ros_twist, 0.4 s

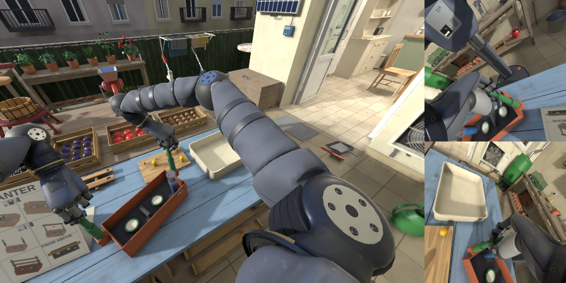R 573 -286 241, -1 0 -100, -72 -70 1, 9, tips 14 31 124, 23 52 125, 6 58 126, -10 43 56, -22 42 50. L 519 45 243, 0 0 -100, 100 -2 0, 5, tips 15 -36 124, 24 -63 126, 6 -49 124, -10 -43 56, -22 -41 51. Base. Head -46 40. Camera 109 -62 681, 53 -55 -65, -72 -69 0

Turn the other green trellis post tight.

right_twist: {linear: {x: 0.000, y: 0.000, z: 0.000}, angular: {x: 0.00, y: 0.00, z: -0.02}}
right_gripper: {position: 0.017}
right_thumb: {thumb_x: -0.003, thumb_y: -0.032, thumb_z: 0.006}
right_index: {index_x: 0.003, index_y: 0.021, index_z: 0.003}
right_middle: {middle_x: 0.000, middle_y: 0.024, middle_z: 0.008}
right_ring: {ring_x: 0.000, ring_y: 0.000, ring_z: 0.000}
right_little: {little_x: 0.000, little_y: 0.000, little_z: 0.000}
left_twist: {linear: {x: 0.000, y: 0.000, z: 0.000}, angular: {x: -0.02, y: 0.01, z: -0.03}}
left_gripper: {position: 0.014}
left_thumb: {thumb_x: -0.003, thumb_y: 0.025, thumb_z: 0.006}
left_index: {index_x: 0.002, index_y: -0.027, index_z: 0.006}
left_middle: {middle_x: 0.000, middle_y: -0.010, middle_z: 0.001}
left_ring: {ring_x: 0.000, ring_y: 0.000, ring_z: 0.000}
left_little: {little_x: 0.000, little_y: 0.000, little_z: 0.000}
cmd_vel: {linear: {x: 0.000, y: 0.000}, angular: {z: 0.000}}
head: {pan: 0.00, tilt: 0.00}
